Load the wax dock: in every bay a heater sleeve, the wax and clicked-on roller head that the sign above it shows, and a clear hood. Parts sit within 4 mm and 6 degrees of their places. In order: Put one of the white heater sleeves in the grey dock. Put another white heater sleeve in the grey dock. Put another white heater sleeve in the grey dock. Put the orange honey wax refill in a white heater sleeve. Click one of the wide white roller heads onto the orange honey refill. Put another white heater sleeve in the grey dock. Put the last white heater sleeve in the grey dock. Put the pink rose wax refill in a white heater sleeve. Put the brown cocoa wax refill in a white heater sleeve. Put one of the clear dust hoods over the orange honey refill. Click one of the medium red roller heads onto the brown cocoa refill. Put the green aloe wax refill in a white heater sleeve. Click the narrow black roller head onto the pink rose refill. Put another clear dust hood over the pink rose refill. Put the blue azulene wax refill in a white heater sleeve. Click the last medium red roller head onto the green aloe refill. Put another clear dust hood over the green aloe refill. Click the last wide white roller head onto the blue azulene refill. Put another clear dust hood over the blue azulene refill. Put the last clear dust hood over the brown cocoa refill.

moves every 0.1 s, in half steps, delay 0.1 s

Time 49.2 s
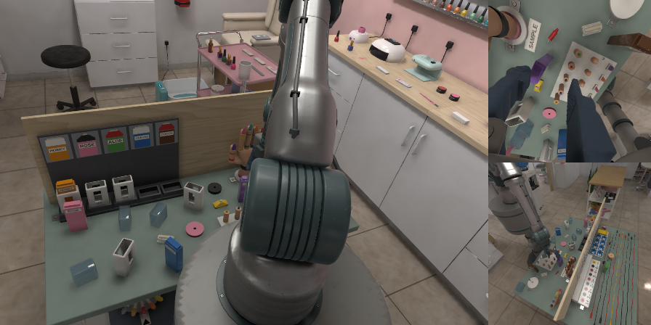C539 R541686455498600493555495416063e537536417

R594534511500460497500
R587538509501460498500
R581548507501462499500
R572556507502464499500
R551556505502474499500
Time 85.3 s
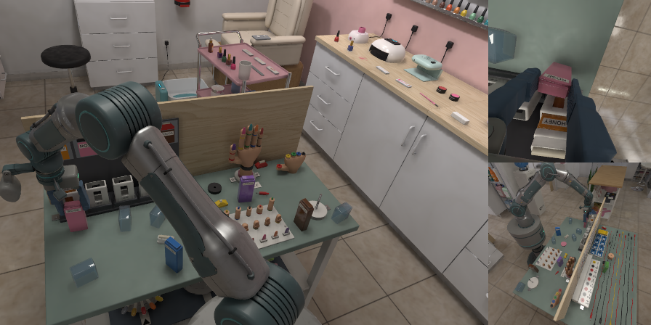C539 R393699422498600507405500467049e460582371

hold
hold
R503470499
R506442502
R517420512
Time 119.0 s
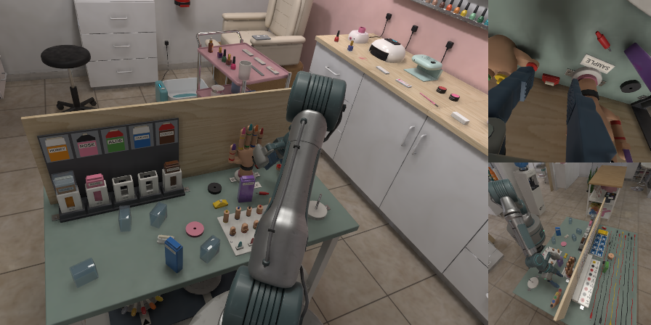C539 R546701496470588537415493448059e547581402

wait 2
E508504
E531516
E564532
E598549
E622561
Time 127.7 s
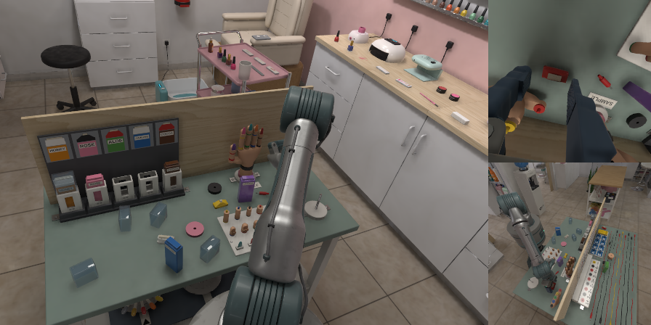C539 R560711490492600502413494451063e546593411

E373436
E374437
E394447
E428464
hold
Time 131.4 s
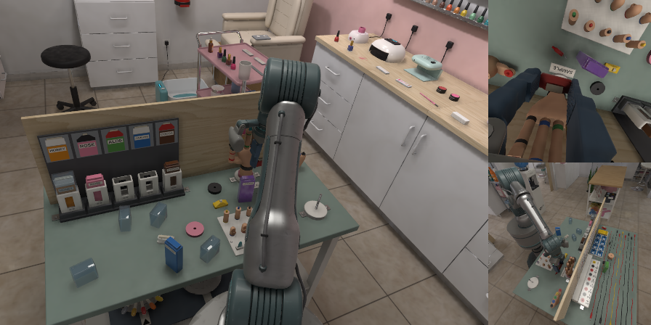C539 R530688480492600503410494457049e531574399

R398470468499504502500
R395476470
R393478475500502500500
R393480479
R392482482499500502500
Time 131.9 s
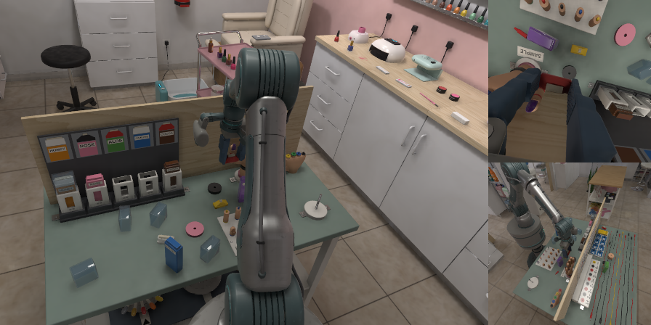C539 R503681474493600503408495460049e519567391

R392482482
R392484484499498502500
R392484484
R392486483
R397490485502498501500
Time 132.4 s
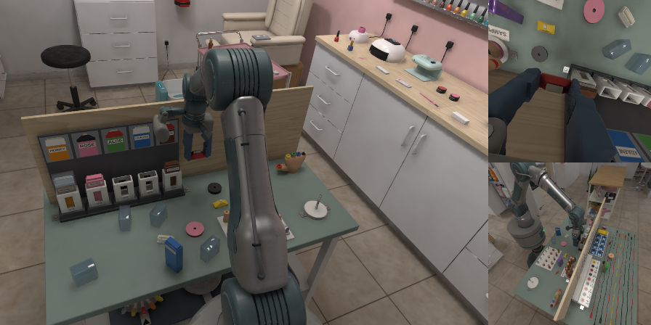C539 R474678470492600502409494459049e506567389

R407498487
R435514489499498502500
R464524492
R486520496
hold
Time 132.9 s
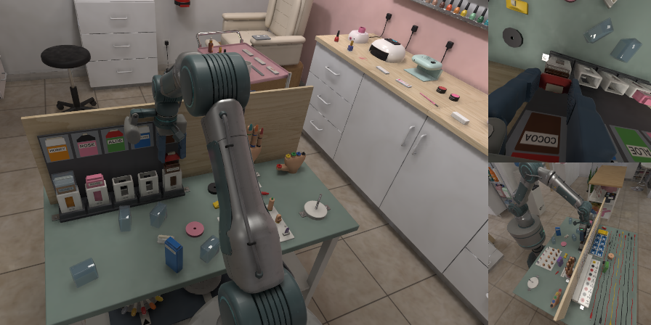C539 R456681468492600502409493458049e497571390

R502498496
hold
hold
R503508499502500501500
R507516499
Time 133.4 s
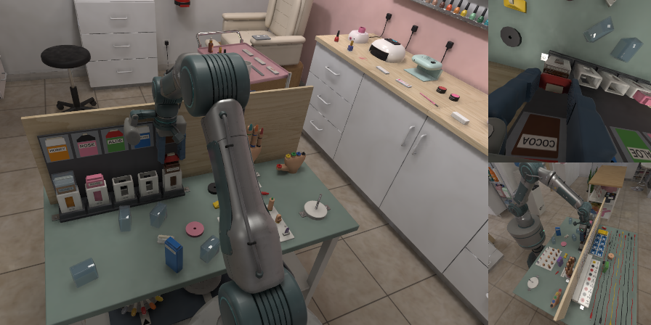C539 R456681468492600502409493458049e497571390

R505518498
R501514498
R499516497
R500520496
R502524496500500500500
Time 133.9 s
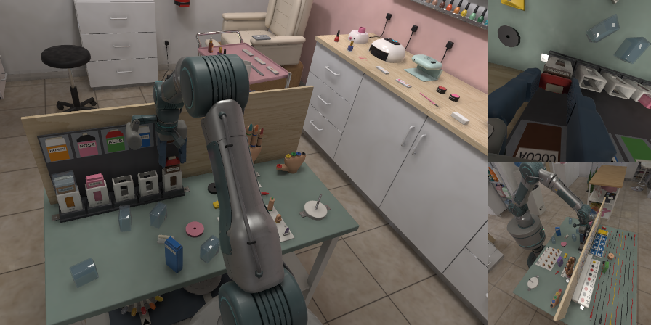C539 R457685468492600503409494458049e496572391

R502526496
R502524496
R502526496
hold
R502524496
R502516496
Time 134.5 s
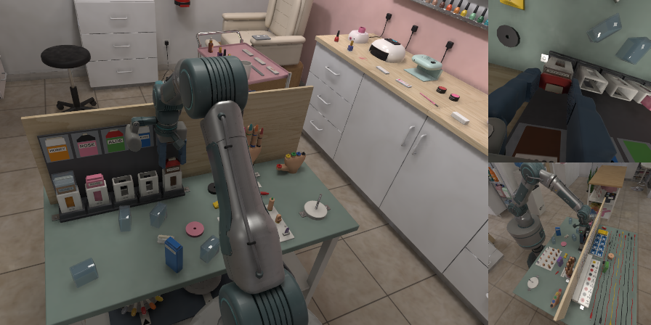C539 R457687468492600503409494458049e496573392

R502508496
R502498496
R502490496
R502488496
hold
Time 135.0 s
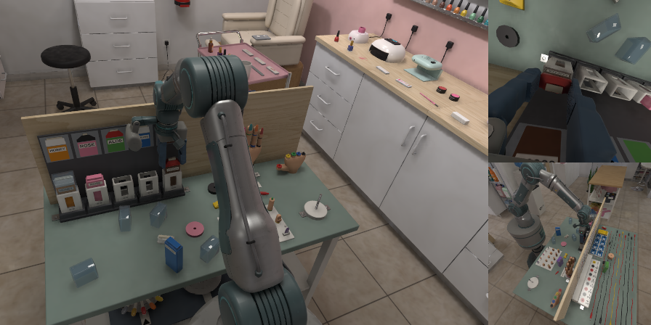C539 R457686468492600503409493458049e496573391

hold
hold
R500500496503500499500
R500504496
R499504497
R501500498500500500510
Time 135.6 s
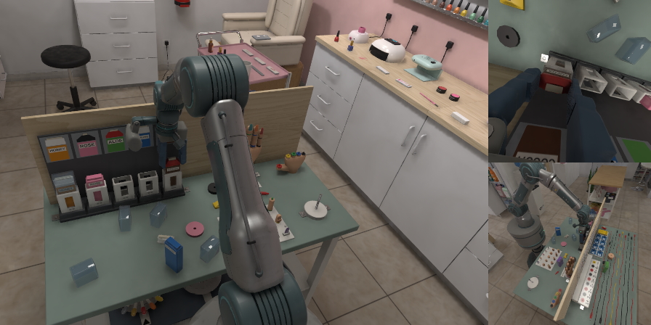C539 R457686468492600504409494458049e496572391

R501498498502500501508
R502498496
hold
R501494498
R499470497
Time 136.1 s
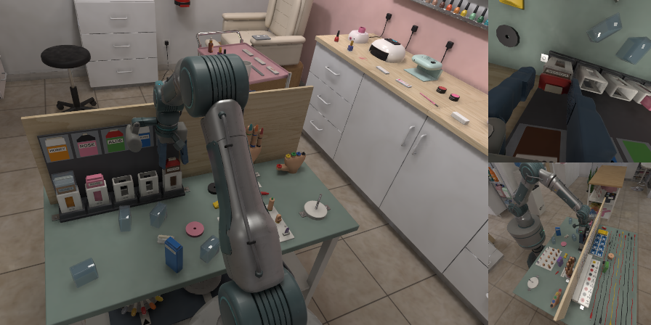C539 R457687468491600505409494458057e496572391

R500440496
R500412491500510500500
R503396488498522499500
R504390491499536497500
R503392497497548497480
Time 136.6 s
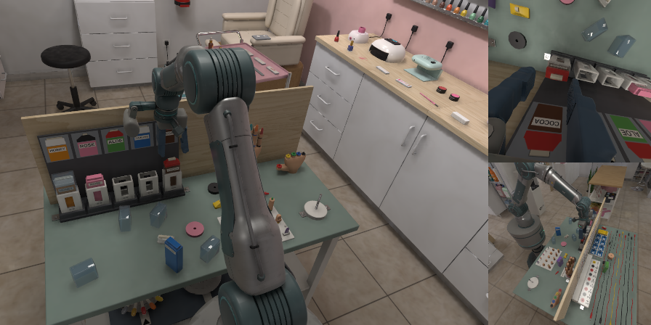C539 R457671467492600505406494465057e499566385

R499406504497556497500
R496418509495558495500
R493426511494560496500
R492428514496560496500
R492428513496560499500
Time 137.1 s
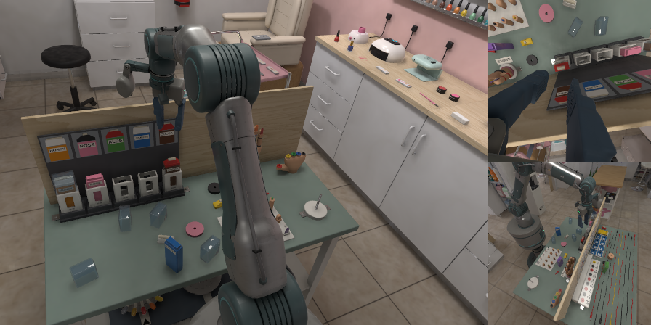C539 R457647468497600504401497514037e499563381

R491428515496558499500
R492430518496558500500
R490436521496558500500
R489444519497554499500
R490458516500546500500
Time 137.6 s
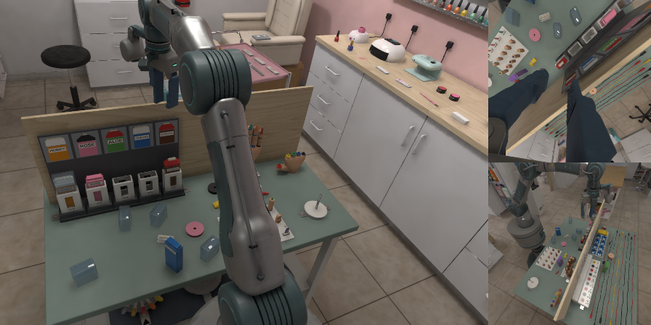C539 R455629473499600501422499563037e496569387

R493486510500532500500
R498512506500518500500
R499516502
hold
hold
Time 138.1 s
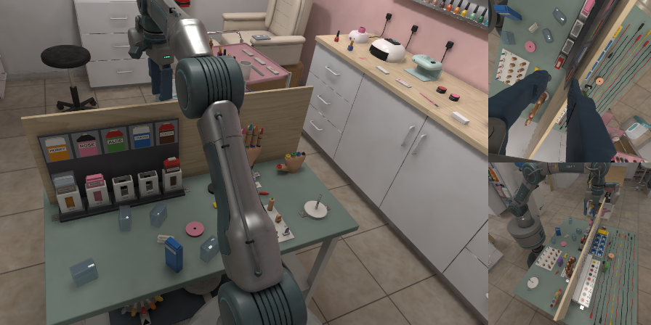C539 R453626477500600500441500581037e494573391

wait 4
R501498496
hold
hold
hold
B500502499
B501506495
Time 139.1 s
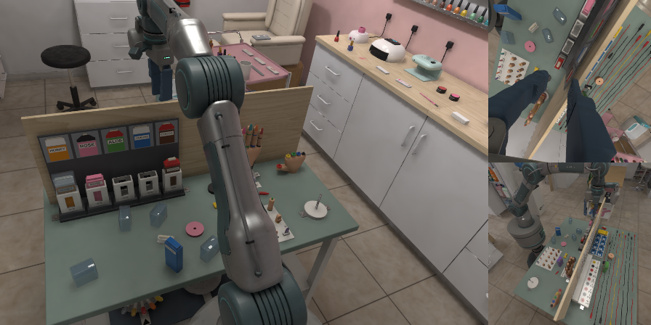C539 R453627477500600500440500580037e494573391

B502513490
B502520484
R499498494 B503528479
B504534473
B506541468
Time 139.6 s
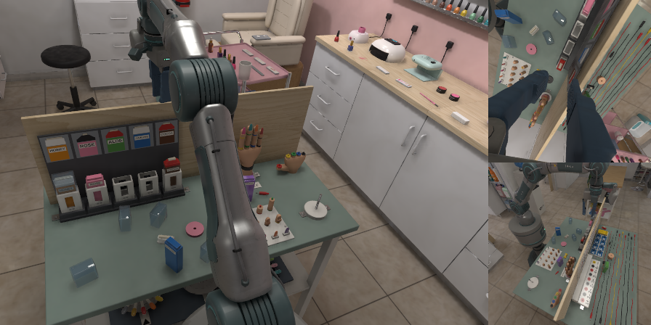C539 R454627474500600500445500583037e491573387

B507546464
B508552460
B508557456
B509562452
B510565449
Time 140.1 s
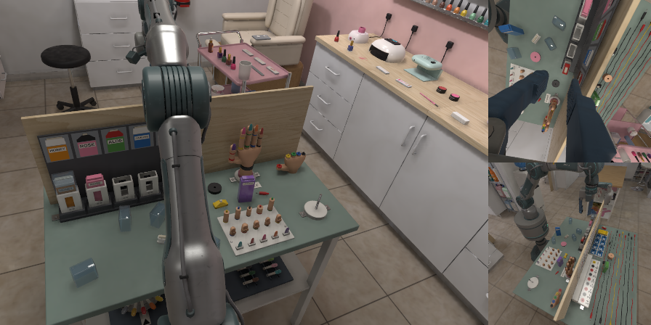C539 R456627467500600500457500590037e481573377

B511568446
B511571445
B512573443
B512574442
B512575441
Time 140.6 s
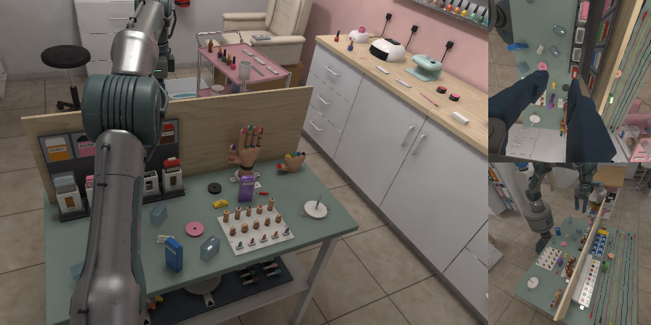C539 R456626458500600500476500597037e463573364

B512575442
B512574442
B512572444
B511570445
B511567448
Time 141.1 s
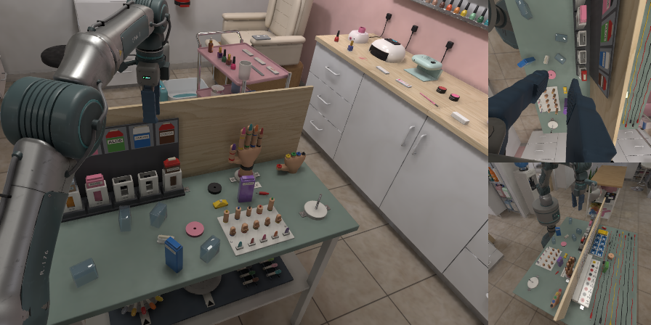C539 R455627448500600500497500600037e442573355

B510564450
B509560453
B508555457
B507549461
B506544466
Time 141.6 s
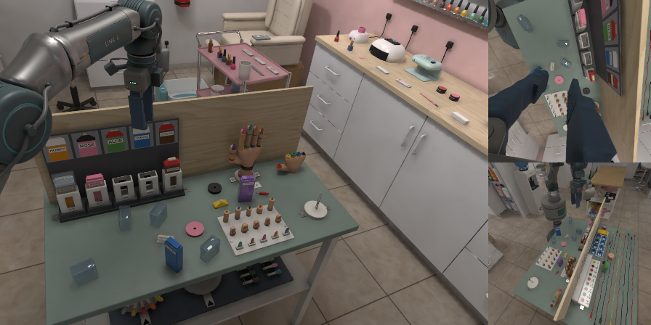C539 R452627440500600500514500599037e423573350

B505538471
B505531476
B504524480
B502518486
B501511492
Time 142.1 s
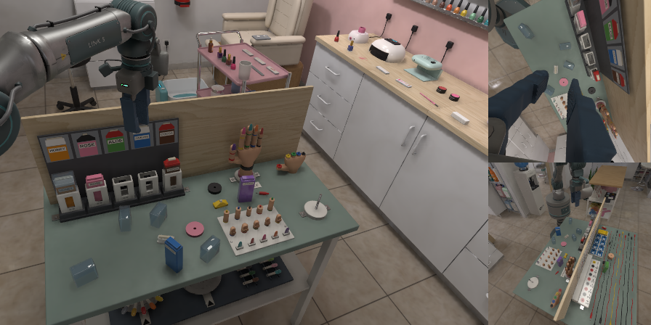C539 R450627436500600500523500597037e412573350

hold
B502503497
B505507495
B508512491
B512516488
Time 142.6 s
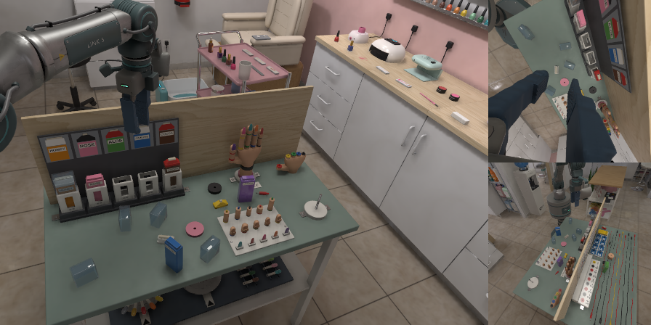C539 R450627436500600500525500597037e410573350

B515520485
B518525482
B521529479
B524533476
B527537473
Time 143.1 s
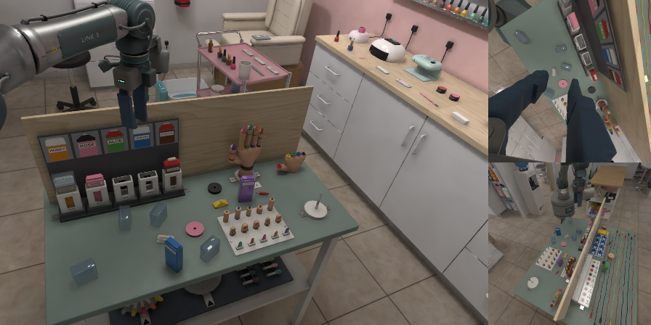C539 R448627441500600500531500595037e403573357

B530540470
B532544468
B535547466
B537549463
B539552461
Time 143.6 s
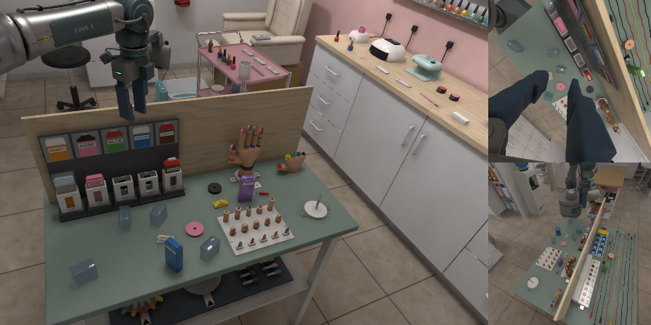C539 R445626451500600500542500591037e392573372

B541554460
B543556458
B544558457
B545560456
B546560455
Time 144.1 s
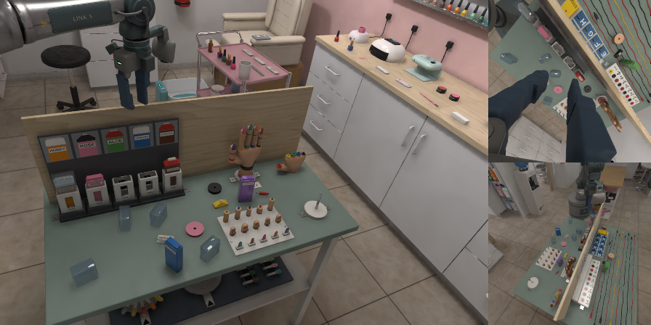C539 R444627463500600500555500584037e379573393

B546561454
B547562454
B547562454
B547561454
B546561455
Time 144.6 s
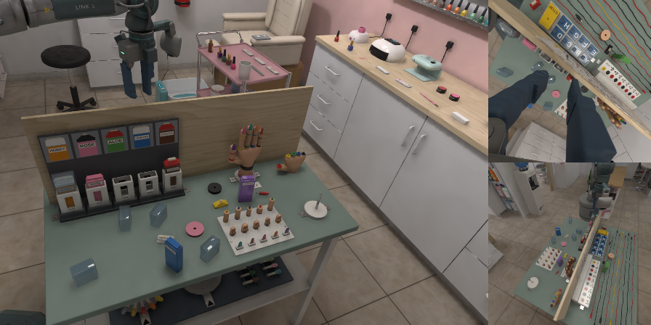C539 R444627477500600500568500573037e369573418

B546560455
B545559456
B544558457
B542556459
B541554460
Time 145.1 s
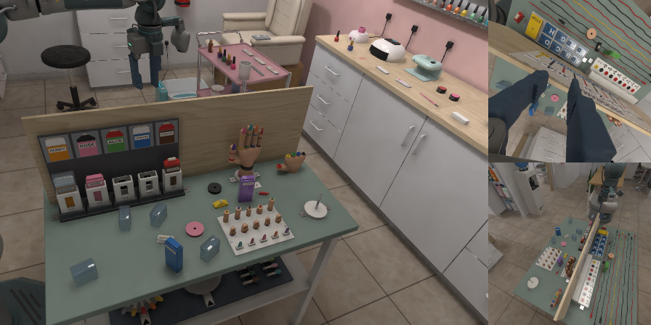C539 R447627490500600500579500561037e363573444

B539551462
B537549464
B534546466
B532543468
B529539471
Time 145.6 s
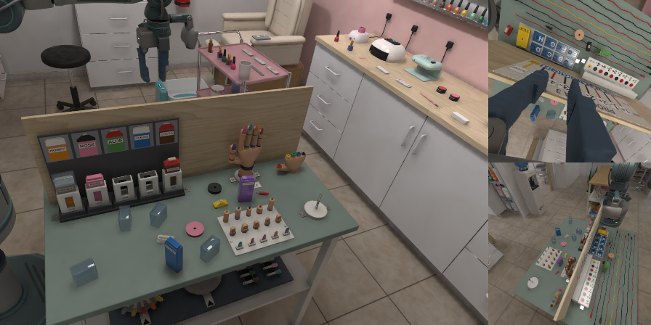C539 R451627501500600500586500550037e361573467

B526536474
B523532476
B521528479
B518524482
B514520486
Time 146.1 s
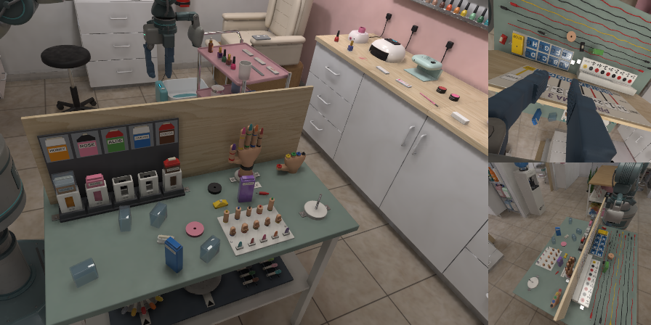C539 R454627507500600500591500542037e362573483

B511515489
B508511492
B504506495
hold
hold
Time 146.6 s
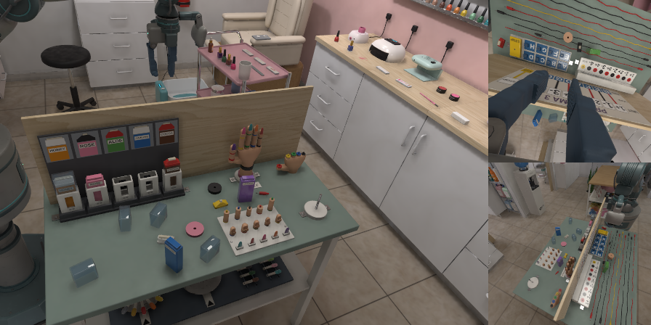C539 R455627510500600500592500540037e363573489

hold
hold
hold
hold
hold
R498498504500486500526
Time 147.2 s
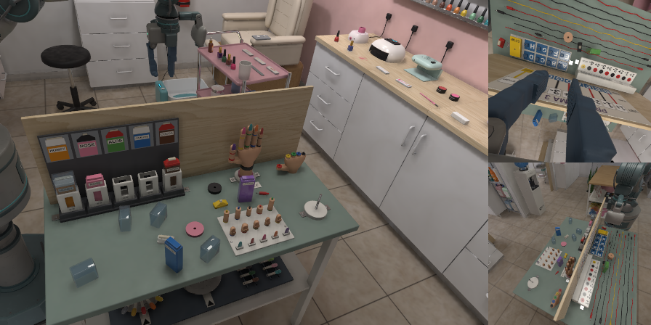C539 R455627509500600500592500540037e363573489

R499502508500470500500
R500514513500454500500
R500526516500444500500
R501532516500440500500
R503532515500438500500
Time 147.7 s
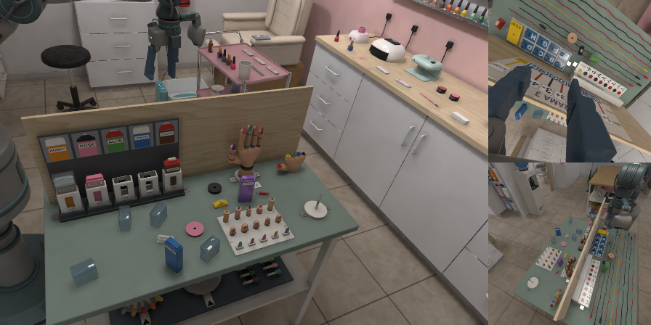C539 R456630512500600500576500565063e364574490

R504530516501440499500
R502530516500440497500
R502530515499440498500
R501530517499438498500
R503532516500438500500
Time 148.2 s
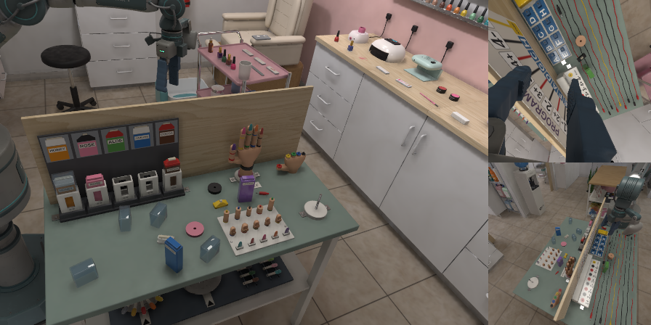C539 R458639515501600500530500595063e365576492

R501532516500440500500
R503530516502440498500
R501530516502440498500
R502530516500440498500
R502532517501440498500
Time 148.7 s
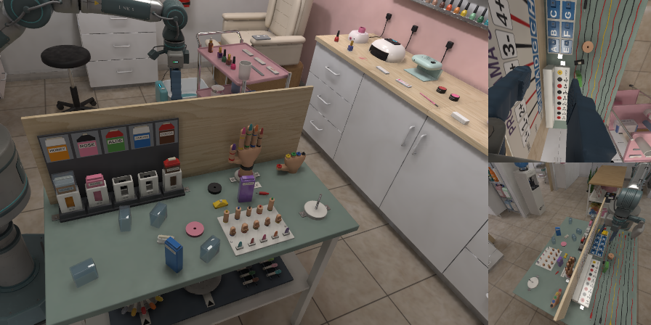C539 R459648520502600501475500597063e366578494

R503532516501440498500
R503532515500438500500
R503530517501438498500
R503532518501440498500
R501530516501440499500
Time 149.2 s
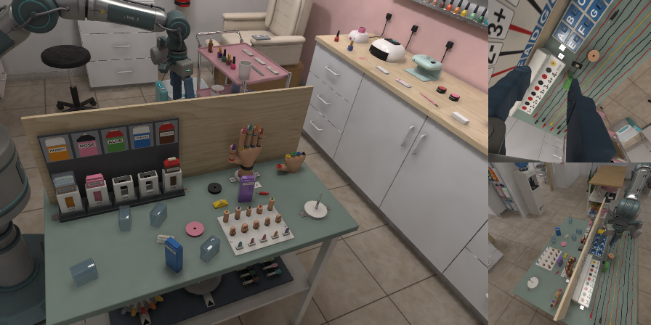C539 R461657524502600502427500569063e369582496

R502532516502440499500
R502534515500440500500
R501534517500440500500
R501534516502438499500
R501534516502438498500
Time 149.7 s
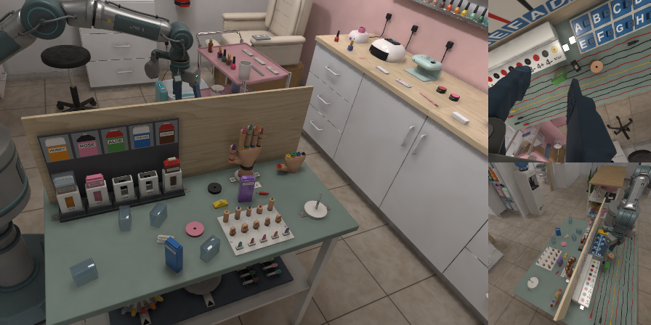C539 R463666528500600503402500521063e372587498

R503532516500440498500
R502532516500440500500
R502538516500440500500
R503544515500444500500
R500546511500460500500
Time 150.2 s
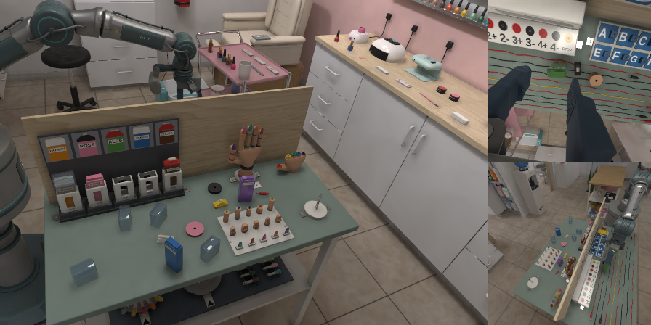C539 R464676532499600503406500466063e375593501

R497542505500476500500
R497524501501490498500
hold
hold
hold
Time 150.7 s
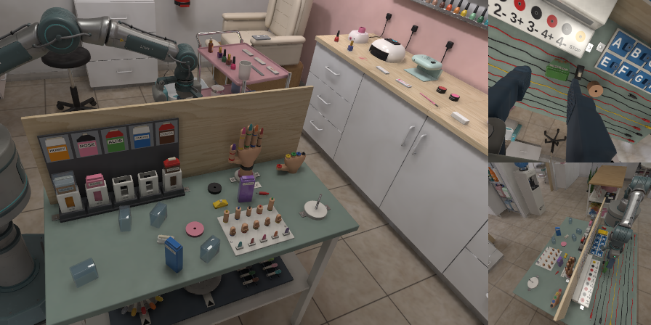C539 R465685534498600503415500447063e377597502

R499520502
R500544500
R498558499
R498552499
R497536501
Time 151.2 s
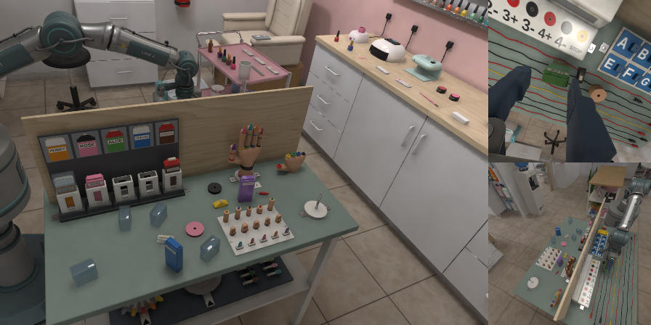C539 R465693534498600503415500447063e379601503

R501520503500500500481
R501506503
R501502503
R499496502
hold
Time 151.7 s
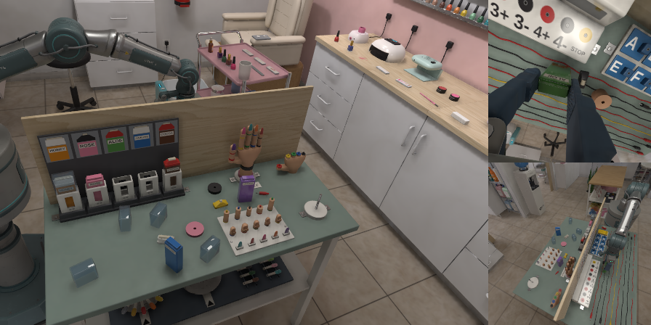C539 R466699534498600503415500447049e381605503

R497496501500500500493
R497496501500500500504
hold
hold
hold
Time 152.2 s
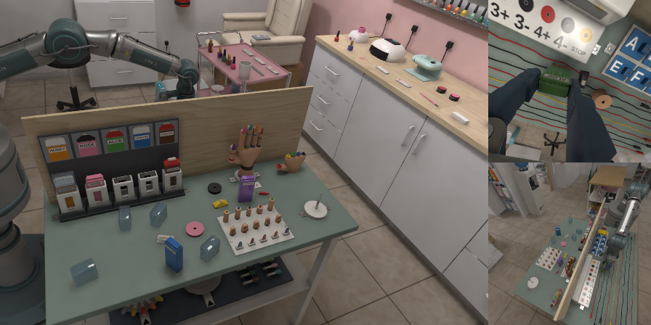C539 R466699534498600503415499447049e381605503

hold
hold
R498494499
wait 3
R494468499
R493436496
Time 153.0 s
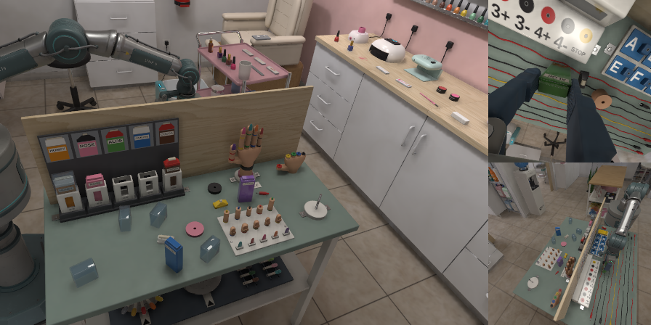C539 R466698534497600503415499447049e381605503

R488406481
R481398467
R475394456500502500500
R473398453500504500500
R473402448
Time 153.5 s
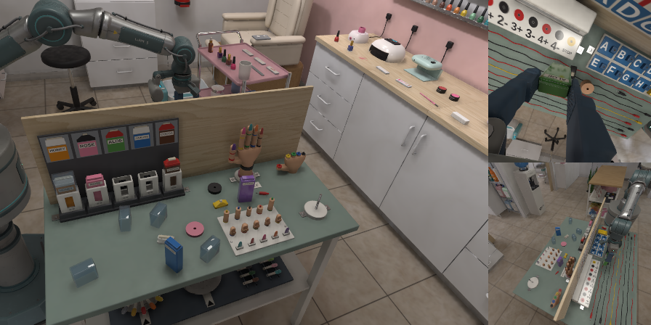C539 R462674527498600503415500448049e375591499

R474402447500502500500
R473400449498504499500
R472400449
R472400449499504502500
R473402447
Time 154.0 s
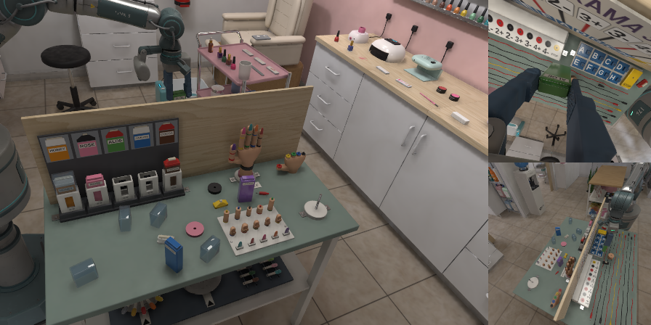C539 R456649513499600503413500450049e365575491

R474402448500502500500
R474400449500502500500
R473400446500504500500
R474404444500504500500
R472410437500504500500
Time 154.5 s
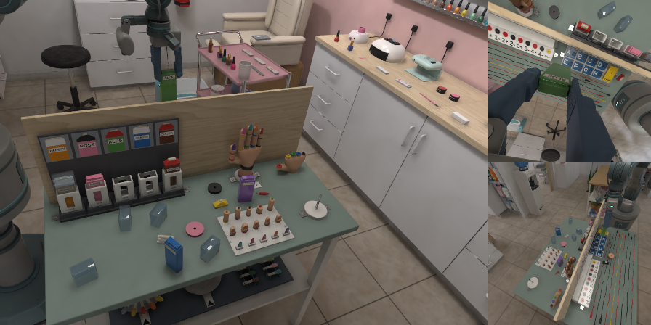C539 R450624499498600503412500453049e357567483

R474416430500506500500
R474434416500508500500
R474456406500510500500
R470492401497510501500
R468524403498510499500
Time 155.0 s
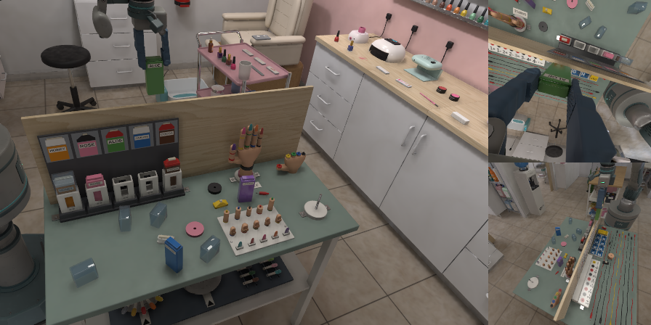C539 R443608478499600504409500459049e351562475

R465556421
R461576438500504500500
R462590456
R461596467498498499500
R459598473498496499500
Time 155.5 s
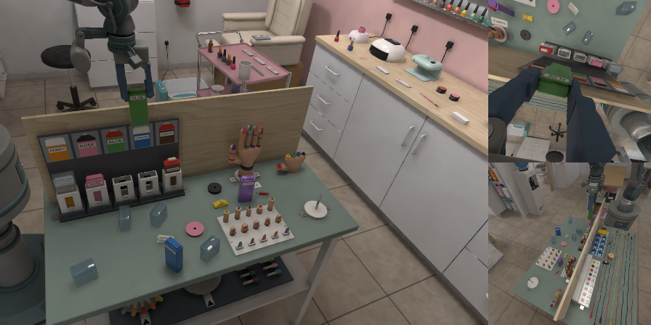C539 R435627460499600504407500463049e342556468

R459596474
R458598476500498500500
R460598477500496500500
R462596477
R468590479
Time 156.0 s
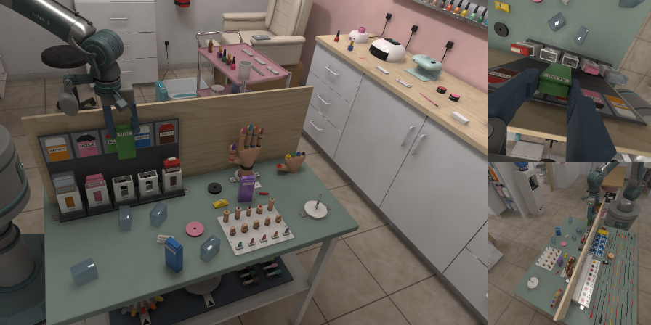C539 R425654453499600504408500460049e338554466

R478574486
R486552492500498500500
R492526499
hold
hold
